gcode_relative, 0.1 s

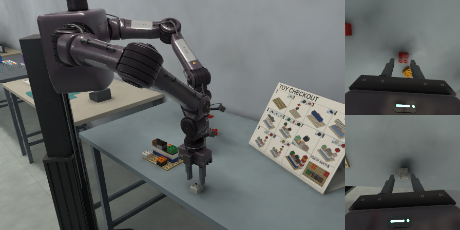R 430 -239 49, 0 0 -100, 74 -67 0, 44. L 483 40 52, -1 0 -100, -1 -100 0, 44. Base. Camera 376 -1151 658, -1 93 -37, 100 -1 -7

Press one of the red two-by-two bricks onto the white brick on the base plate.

G4 P0
